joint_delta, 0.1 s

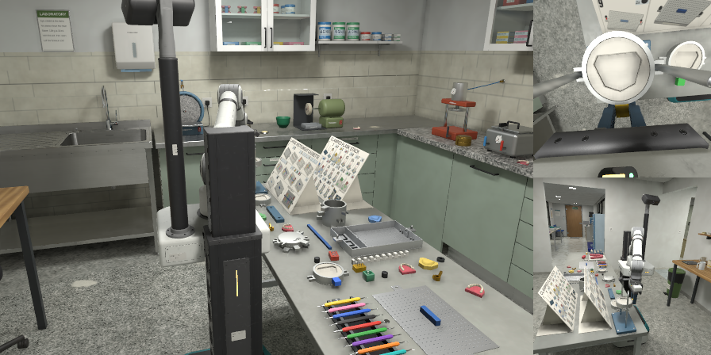R joints 18 54 65 0 60 72, 715 -217 159, 0 -1 -100, -100 0 0, 22. Torso joints 558. Base. Camera -1271 205 713, 92 -26 -30, -27 -96 0

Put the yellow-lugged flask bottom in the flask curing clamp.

R499518506495476505478 B500500500
